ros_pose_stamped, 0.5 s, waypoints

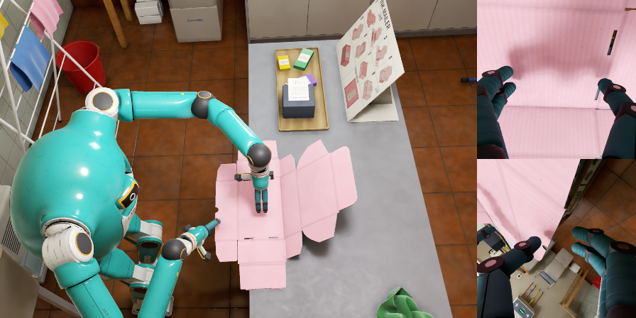R 397 -52 8, 35 63 -69, -72 -29 -63, 40, tips 0 -29 146, 12 28 147, -12 28 147. L 567 58 38, 0 0 -100, -2 100 0, 110, tips 0 64 146, 12 -63 147, -12 -63 147. Base. Camera 599 -673 1386, -7 54 -84, 100 2 -7
right_pose: {position: {x: 0.3972, y: -0.0516, z: 0.0083}, orientation: {x: -0.802, y: 0.450, z: 0.000, w: 0.394}}
right_gripper: {position: 0.0395}
right_thumb: {thumb_x: 0.0000, thumb_y: -0.0287, thumb_z: 0.1456}
right_index: {index_x: 0.0115, index_y: 0.0278, index_z: 0.1466}
right_middle: {middle_x: -0.0115, middle_y: 0.0280, middle_z: 0.1467}
left_pose: {position: {x: 0.5675, y: 0.0582, z: 0.0379}, orientation: {x: 0.009, y: -1.000, z: -0.001, w: 0.002}}
left_gripper: {position: 0.1096}
left_thumb: {thumb_x: 0.0000, thumb_y: 0.0641, thumb_z: 0.1458}
left_index: {index_x: 0.0115, index_y: -0.0627, index_z: 0.1467}
left_middle: {middle_x: -0.0115, middle_y: -0.0625, middle_z: 0.1469}
base: {forward: 0.0000, left: 0.0000, turn_left: 0.000}

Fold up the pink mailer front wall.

right_pose: {position: {x: 0.4175, y: -0.0539, z: 0.0063}, orientation: {x: -0.801, y: 0.450, z: 0.001, w: 0.395}}
right_gripper: {position: 0.0399}
right_thumb: {thumb_x: 0.0000, thumb_y: -0.0290, thumb_z: 0.1456}
right_index: {index_x: 0.0115, index_y: 0.0281, index_z: 0.1469}
right_middle: {middle_x: -0.0115, middle_y: 0.0283, middle_z: 0.1467}
left_pose: {position: {x: 0.5695, y: 0.0589, z: 0.0205}, orientation: {x: 0.009, y: -1.000, z: -0.006, w: 0.003}}
left_gripper: {position: 0.1097}
left_thumb: {thumb_x: 0.0000, thumb_y: 0.0641, thumb_z: 0.1453}
left_index: {index_x: 0.0115, index_y: -0.0628, index_z: 0.1467}
left_middle: {middle_x: -0.0115, middle_y: -0.0625, middle_z: 0.1467}
base: {forward: -0.0001, left: 0.0000, turn_left: 0.000}
